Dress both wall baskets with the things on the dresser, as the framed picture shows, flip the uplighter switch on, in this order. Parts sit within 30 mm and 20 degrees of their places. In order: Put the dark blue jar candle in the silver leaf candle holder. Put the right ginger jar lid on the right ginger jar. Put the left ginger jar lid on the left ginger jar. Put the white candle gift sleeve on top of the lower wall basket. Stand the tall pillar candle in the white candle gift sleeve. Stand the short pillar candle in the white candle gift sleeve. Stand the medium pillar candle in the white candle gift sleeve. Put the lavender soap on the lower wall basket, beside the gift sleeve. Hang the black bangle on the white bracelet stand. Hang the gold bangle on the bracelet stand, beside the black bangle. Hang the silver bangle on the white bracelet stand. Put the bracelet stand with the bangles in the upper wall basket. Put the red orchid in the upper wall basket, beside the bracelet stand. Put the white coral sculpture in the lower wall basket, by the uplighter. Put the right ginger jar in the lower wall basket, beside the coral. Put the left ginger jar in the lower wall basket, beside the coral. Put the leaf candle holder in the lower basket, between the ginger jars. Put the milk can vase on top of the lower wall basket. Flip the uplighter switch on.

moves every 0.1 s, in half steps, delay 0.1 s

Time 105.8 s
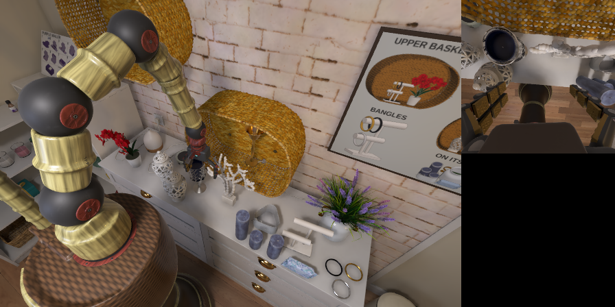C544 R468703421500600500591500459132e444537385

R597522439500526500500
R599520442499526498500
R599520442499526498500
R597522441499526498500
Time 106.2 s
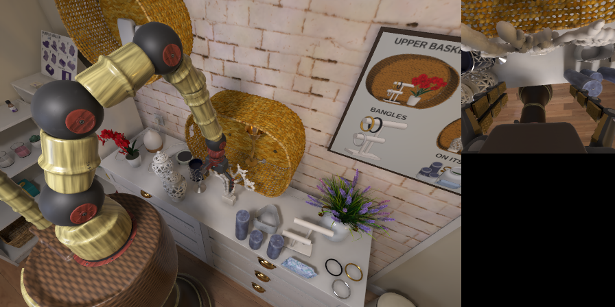C544 R488708409499600500582501443132e458541379

R597522441499526498500
R597520441499524498500
R595520441499522498500
R594522443499522498500
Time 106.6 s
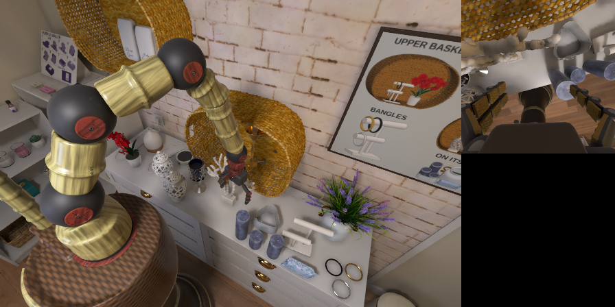C544 R509713397499600500571501429132e472547371

R596522443499522498500
R596522445501520498500
R595524447501518498500
R592534459499514498500
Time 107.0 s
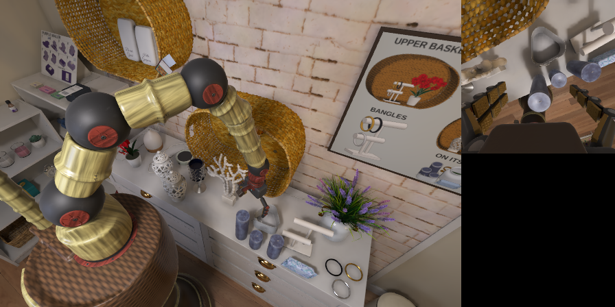C544 R529718385499600501559501419132e484554363

R589546476499512498500
R574560501
R560568524499500498500
R538572543499496498500
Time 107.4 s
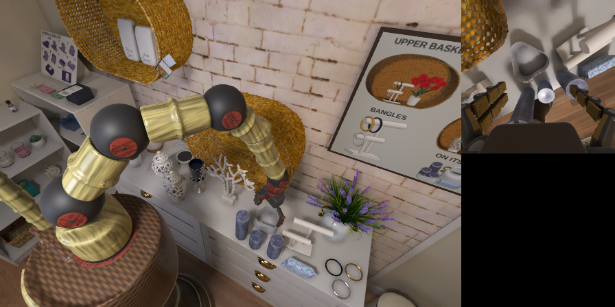C544 R546729382499600500553501415132e494567359

R523568554501492498500
R508552548501492498500
R501534535501494496500
R497514518
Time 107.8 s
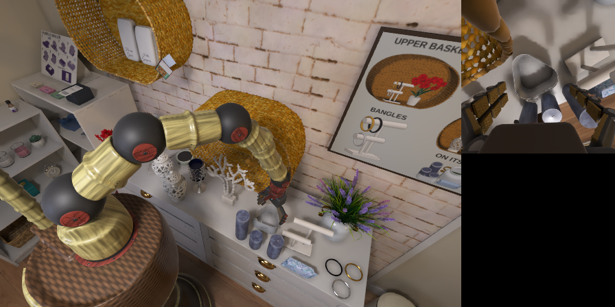C544 R551742392499600499557500418132e499584365

hold
hold
hold
hold
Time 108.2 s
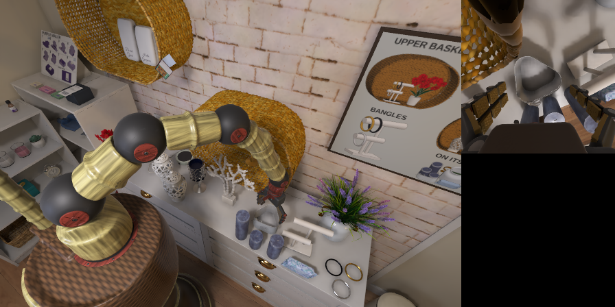C544 R551744393500600500557500418132e499586367

hold
R497496503
R495496505
hold
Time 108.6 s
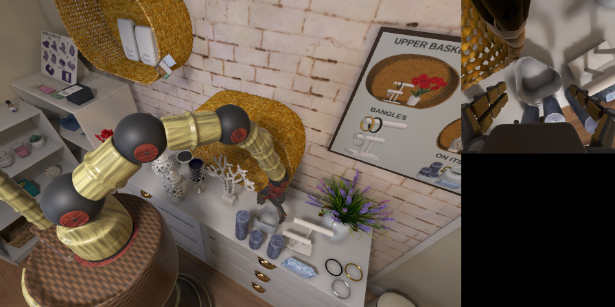C544 R551744393500600500558500418132e498586367

hold
hold
R499514496500502500500
R499534496500504500500
